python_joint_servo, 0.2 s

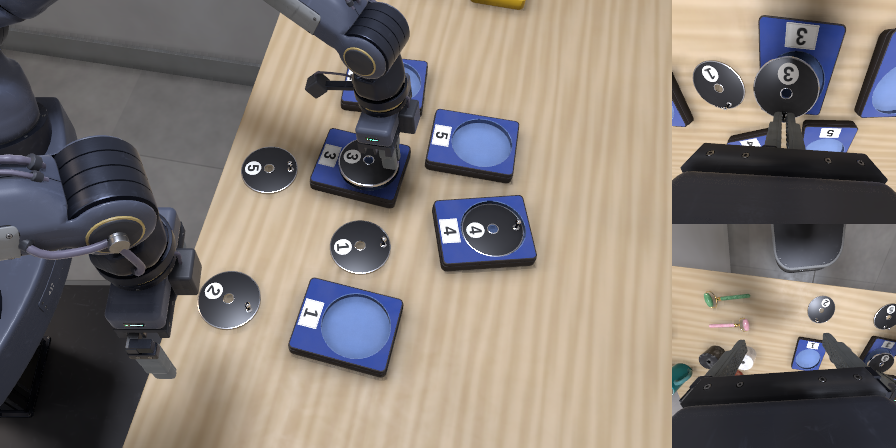R joints -2 12 13 105 -23 70 24, 401 -193 238, 0 0 -100, 0 100 0, 110. L joints 1 60 19 63 -41 60 11, 643 124 75, 14 -4 -99, 28 96 0, 6. Torso joints 526. Camera 589 -470 887, -3 51 -86, 100 1 -2
right.servo_j([-0.034, 0.211, 0.221, 1.833, -0.409, 1.222, 0.418])
right.gripper.move(0.110)
left.servo_j([0.022, 1.047, 0.331, 1.092, -0.718, 1.044, 0.199])
left.gripper.move(0.006)
torso.move(0.526)

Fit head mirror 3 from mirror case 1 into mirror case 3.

left.servo_j([0.046, 1.061, 0.322, 1.097, -0.722, 1.018, 0.182])
left.gripper.move(0.000)
